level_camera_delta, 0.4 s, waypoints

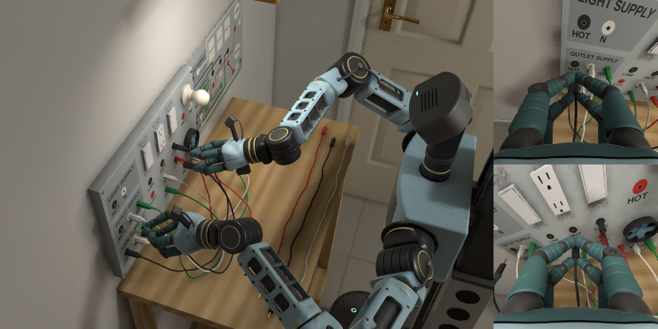R -113 931 931, -90 39 18, 32 34 88, 0, tips 19 -6 131, 19 6 131, -19 9 132, -19 -9 132. L -193 940 719, -84 42 35, 31 -16 94, 0, tips 19 5 131, 19 -7 132, -19 -9 131, -19 9 132. Base. Camera 1169, 0 71 70, 100 0 0

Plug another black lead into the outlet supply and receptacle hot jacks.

R471507501499499501501t500504498i500493497m500490496r500509496 L476505506502502502500t500494497i500509496m500508496r500491496 B500500500
